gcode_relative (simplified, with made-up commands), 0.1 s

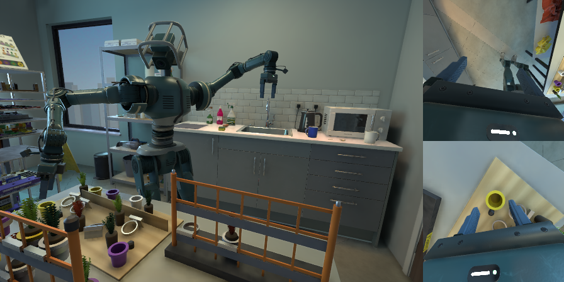R 93 -587 111, -9 -21 -97, -92 39 0, 65. L 419 405 485, 0 0 -100, 0 -100 0, 110. Base. Camera 1038 -670 482, -68 70 -22, 71 70 3

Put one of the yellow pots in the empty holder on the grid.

T1 G91 G1 X-1.2 Y-0.9 Z-1.0
